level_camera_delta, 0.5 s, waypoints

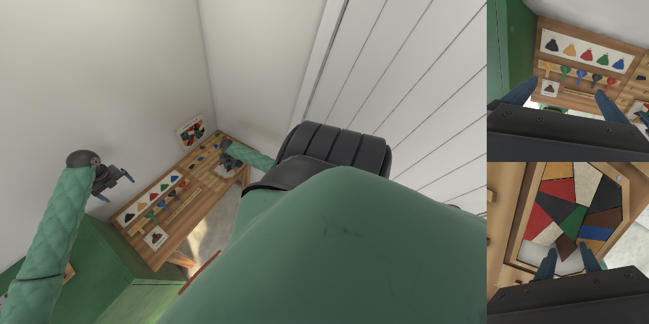R -92 905 646, 0 100 0, 100 -1 8, 44. L -561 668 346, 0 100 0, 57 0 82, 110. Base. Camera 930, 0 80 60, 100 0 0

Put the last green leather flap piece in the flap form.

R499486500500500500500 L500500500 B500500500
